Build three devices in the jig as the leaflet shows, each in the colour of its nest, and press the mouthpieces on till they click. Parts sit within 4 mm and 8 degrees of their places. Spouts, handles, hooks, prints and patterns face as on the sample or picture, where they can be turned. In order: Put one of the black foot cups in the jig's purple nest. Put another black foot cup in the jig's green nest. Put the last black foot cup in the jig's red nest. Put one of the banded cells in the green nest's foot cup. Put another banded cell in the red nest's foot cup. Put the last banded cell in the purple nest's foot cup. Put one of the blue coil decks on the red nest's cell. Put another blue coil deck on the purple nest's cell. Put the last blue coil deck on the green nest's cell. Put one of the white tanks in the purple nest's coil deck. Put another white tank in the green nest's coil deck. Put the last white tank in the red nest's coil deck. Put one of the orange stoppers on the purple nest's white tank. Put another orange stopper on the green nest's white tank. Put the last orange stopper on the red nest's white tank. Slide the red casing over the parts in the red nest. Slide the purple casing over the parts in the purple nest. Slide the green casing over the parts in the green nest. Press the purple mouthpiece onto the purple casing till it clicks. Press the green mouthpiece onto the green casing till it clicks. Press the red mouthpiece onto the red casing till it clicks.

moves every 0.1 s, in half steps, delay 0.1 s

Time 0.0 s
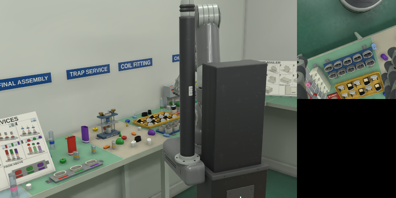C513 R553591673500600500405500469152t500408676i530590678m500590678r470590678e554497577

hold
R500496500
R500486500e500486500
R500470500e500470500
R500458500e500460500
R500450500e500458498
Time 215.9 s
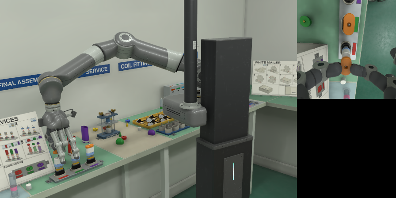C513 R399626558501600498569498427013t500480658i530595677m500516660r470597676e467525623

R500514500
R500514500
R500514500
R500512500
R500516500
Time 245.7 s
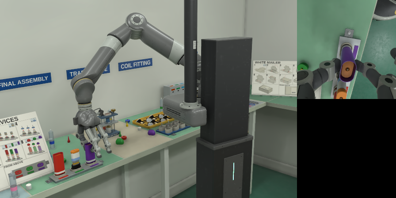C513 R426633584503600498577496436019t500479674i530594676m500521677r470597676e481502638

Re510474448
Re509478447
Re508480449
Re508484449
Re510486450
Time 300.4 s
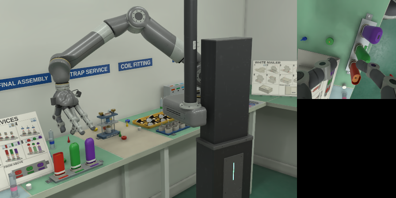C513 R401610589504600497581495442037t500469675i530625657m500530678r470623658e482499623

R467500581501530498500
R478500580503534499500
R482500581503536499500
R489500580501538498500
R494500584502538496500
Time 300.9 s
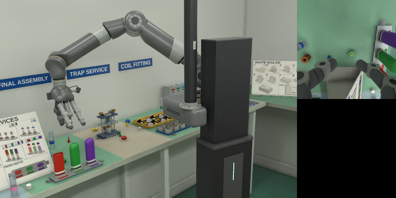C513 R395610611505600497559495419037t500469675i530625657m500530678r470623658e480501630

R496500583502536496500
R501500582501536498500
R503500581501536498500
R505498584502536496500
R505500582502536496500
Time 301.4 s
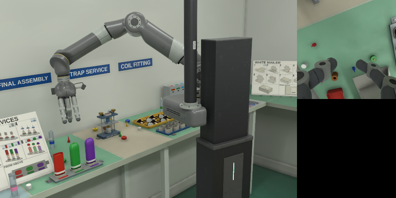C513 R395610634506600495527494404037t500469675i530625657m500530678r470623658e481503638

R508502581501536498500
R512502581499536497500
R514500581499536497500
R515504584499536497500
R517508580499536497500
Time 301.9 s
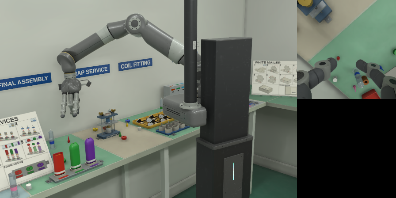C513 R397611654507600493496493400037t500469675i530625657m500530678r470623658e483503645

R521510580500536496500
R524512579499536497500
R527514578499536497500
R530518575499536497500
R534522570499536497500e510504523
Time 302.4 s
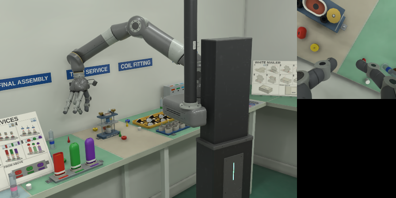C513 R404615677507599489458492409037t500469675i530625657m500530678r470623658e486506656

R539528568499536497500
R542532560498536499500
R551540560498530499500
R558546558498522499500
R559554557500514500500
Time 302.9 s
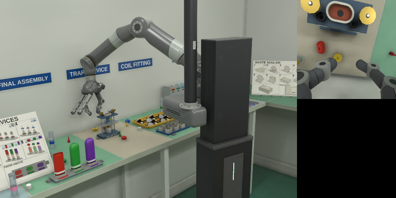C513 R416623693504599485435492425037t500469675i530625657m500530678r470623658e489507662

R559560557
R550562546
R533558531
R514544512
R504520502
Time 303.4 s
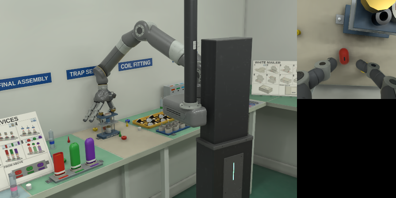C513 R428640705504599485431492428037t500469675i530625657m500530678r470623658e492512673

hold
hold
hold
R499516502
R499532502500502500500
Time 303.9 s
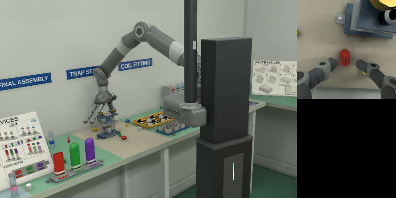C513 R428642705504599486432492428037t500469675i530625657m500530678r470623658e492513673

R500536500
R500528500500502500500
R501516498
hold
R500500500
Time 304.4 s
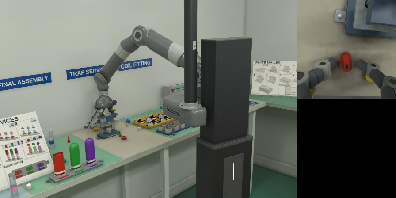C513 R428648705504599485430492429037t500469675i530625657m500530678r470623658e490517674

hold
Rt500503500m500496500r500501499
Rt500511500m500488500
Rm500488500
Rt500511501m500489500r500502498
Rt500499500m500498499
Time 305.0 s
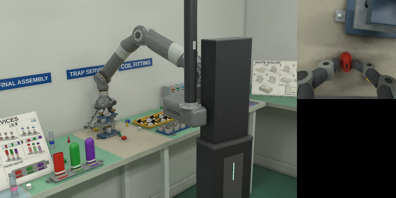C513 R428648705504599485430492429021t500476676i530625657m500521679r470622659e490517674

Rt500511495i500498502m500480491r500500499
Rt500523488i500495505m500462479r500497502
Rt500533483i500491507m500452470r500494505
R500496500t500533483i500491507r500494505
R500480500i500492506m500452470r500495504
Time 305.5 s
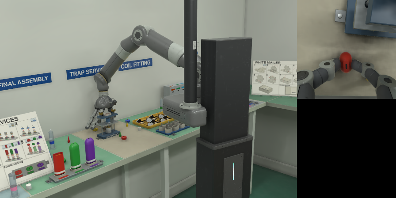C513 R428648705504599485430492429017t500478675i530616664m500518677r470614666e490517674

R500460500500504500500i500492505r500496503
R503436499500512500500i500492505r500496503
R503416497500520500500i500492505
R500402494500524500500i500492505r500498501e520442467
R503398488499526497500i500492505
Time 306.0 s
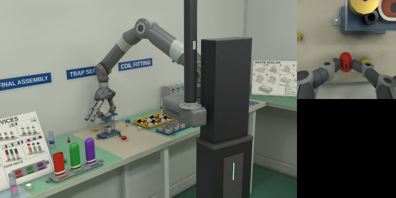C513 R428629704501599485422492438017t500478675i530605671m500518677r470609670e495505669

R503398482499526497500i500493504
R504400474500526500500r500497502
R507406457500528500500r500495503
R509418441499528497500
R511448420499526497500
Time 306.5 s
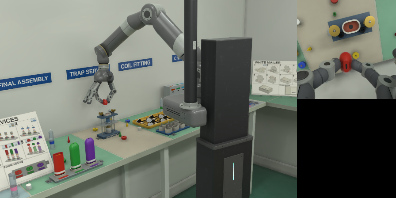C513 R430603695498599486408492461017t500478675i530598675m500518677r470604673e504488656

R511478405498526499500
R506494396498526499500t500533483i500499500r500498501
R500498394498526499500
R496500394500526500500
R493500396500526500500i500497501r500498501
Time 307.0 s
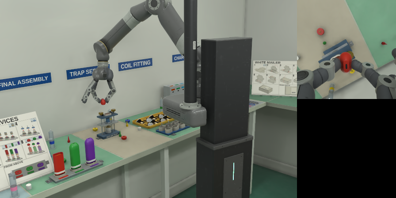C513 R430600667494599486401492485017t500478675i530597675m500518677r470602674e510478642

R489498396498526499500
R487500395498526499500
R484500396500526500500
R484500396500526500500e499492450
R482498395498526499500
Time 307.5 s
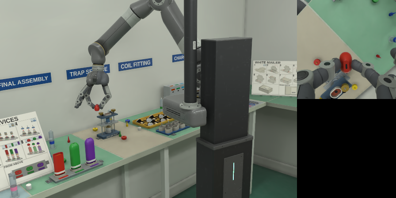C513 R427600638491599488401493511017t500478675i530594676m500518677r470600674e511475629

R480498395498526499500
R480502397500526500500
R479502398500526500500
R477504398499528502500
R474504399499528502500
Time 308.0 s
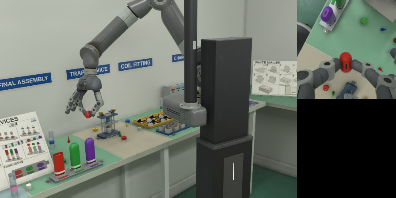C513 R421600612489599490406493533017t500478675i530594676m500518677r470600674e510475619

R474506399500526500500
R473510398500526500500
R467514400499526502500
R464516403497526501500
R461522406497526501500
